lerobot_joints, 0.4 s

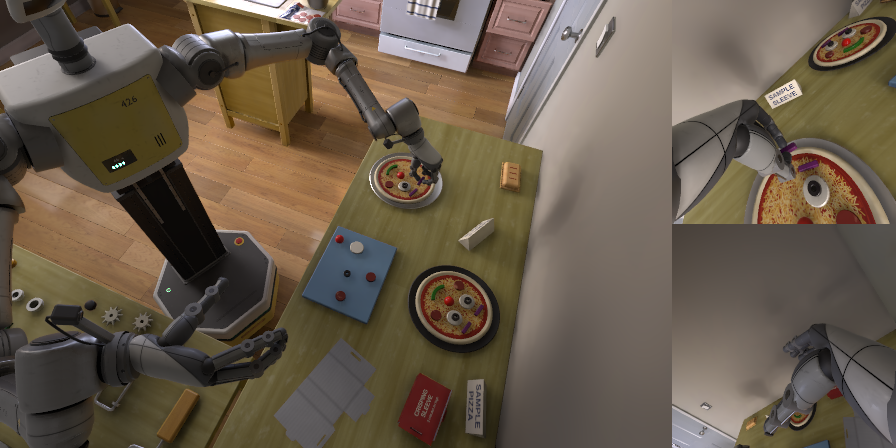R joints 56 40 -21 83 -84 46 -128, 708 -38 1345, -10 98 -17, 99 10 2, 104, tips 9 -10 133, 25 112 135, 7 113 135, -11 113 131. L joints 0 80 -19 98 52 -40 39, 548 647 927, 1 0 -100, -97 -23 -1, 0, tips 18 -40 122, 19 -63 123, 7 -47 77, -11 -44 68. Torso joints 802. Camera 917 -65 1831, -40 37 -84, 67 74 0
{"right_j1.pos": 56.1, "right_j2.pos": 39.8, "right_j3.pos": -21.0, "right_j4.pos": 83.1, "right_j5.pos": -83.8, "right_j6.pos": 45.8, "right_j7.pos": -128.4, "right_grip.pos": 100, "right_thumb_x.pos": 8.8, "right_thumb_y.pos": -9.9, "right_thumb_z.pos": 133.1, "right_index_x.pos": 24.9, "right_index_y.pos": 112.2, "right_index_z.pos": 134.9, "right_middle_x.pos": 6.5, "right_middle_y.pos": 112.7, "right_middle_z.pos": 135.4, "right_ring_x.pos": -11.4, "right_ring_y.pos": 113.1, "right_ring_z.pos": 131.4, "left_j1.pos": -0.2, "left_j2.pos": 79.6, "left_j3.pos": -18.9, "left_j4.pos": 98.3, "left_j5.pos": 52.3, "left_j6.pos": -40.2, "left_j7.pos": 39.1, "left_grip.pos": 0, "left_thumb_x.pos": 17.9, "left_thumb_y.pos": -39.9, "left_thumb_z.pos": 122.4, "left_index_x.pos": 19.1, "left_index_y.pos": -63.2, "left_index_z.pos": 123.0, "left_middle_x.pos": 7.2, "left_middle_y.pos": -47.3, "left_middle_z.pos": 76.6, "left_ring_x.pos": -10.6, "left_ring_y.pos": -43.6, "left_ring_z.pos": 68.3, "t1.pos": 802.0}

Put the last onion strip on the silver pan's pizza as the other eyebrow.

{"right_j1.pos": 56.1, "right_j2.pos": 39.8, "right_j3.pos": -20.9, "right_j4.pos": 83.1, "right_j5.pos": -83.8, "right_j6.pos": 45.9, "right_j7.pos": -128.5, "right_grip.pos": 100, "right_thumb_x.pos": 8.8, "right_thumb_y.pos": -9.9, "right_thumb_z.pos": 133.1, "right_index_x.pos": 24.9, "right_index_y.pos": 112.2, "right_index_z.pos": 134.9, "right_middle_x.pos": 6.5, "right_middle_y.pos": 112.7, "right_middle_z.pos": 135.4, "right_ring_x.pos": -11.4, "right_ring_y.pos": 113.0, "right_ring_z.pos": 131.4, "left_j1.pos": 2.3, "left_j2.pos": 80.2, "left_j3.pos": -24.4, "left_j4.pos": 86.0, "left_j5.pos": 73.8, "left_j6.pos": -29.4, "left_j7.pos": 11.3, "left_grip.pos": 0, "left_thumb_x.pos": 17.9, "left_thumb_y.pos": -41.4, "left_thumb_z.pos": 122.0, "left_index_x.pos": 19.2, "left_index_y.pos": -62.0, "left_index_z.pos": 122.5, "left_middle_x.pos": 7.2, "left_middle_y.pos": -47.3, "left_middle_z.pos": 76.5, "left_ring_x.pos": -10.6, "left_ring_y.pos": -43.6, "left_ring_z.pos": 68.3, "t1.pos": 802.0}
